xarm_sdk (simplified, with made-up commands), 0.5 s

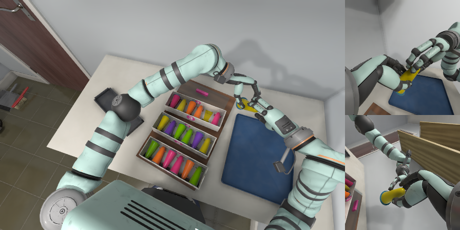R 515 -181 318, 61 40 -68, 31 66 68, 35, tips 13 16 104, 18 63 105, 3 64 106. L 542 -164 302, -53 -46 -71, -57 82 -10, 23, tips 13 -22 104, 18 -57 105, 3 -57 105. Base. Camera 237 -29 760, 39 17 -91, 31 -95 -5
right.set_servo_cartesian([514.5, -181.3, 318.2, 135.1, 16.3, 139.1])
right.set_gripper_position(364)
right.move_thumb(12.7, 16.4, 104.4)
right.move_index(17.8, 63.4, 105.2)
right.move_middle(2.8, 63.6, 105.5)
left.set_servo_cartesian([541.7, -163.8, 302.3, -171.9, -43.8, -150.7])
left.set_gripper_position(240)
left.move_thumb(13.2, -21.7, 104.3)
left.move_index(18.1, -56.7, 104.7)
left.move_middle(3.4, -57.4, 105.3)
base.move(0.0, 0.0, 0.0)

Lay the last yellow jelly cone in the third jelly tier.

right.set_servo_cartesian([492.0, -209.8, 311.1, 141.3, 12.0, 134.1])
right.set_gripper_position(395)
right.move_thumb(12.8, 14.7, 104.4)
right.move_index(17.7, 64.4, 105.1)
right.move_middle(3.7, 65.1, 105.5)
left.set_servo_cartesian([549.1, -147.8, 273.7, -169.8, -37.3, -157.8])
left.set_gripper_position(82)
left.move_thumb(14.0, -33.1, 101.4)
left.move_index(17.8, -50.6, 103.2)
left.move_middle(3.6, -51.3, 103.5)
base.move(0.1, -0.1, 0.0)
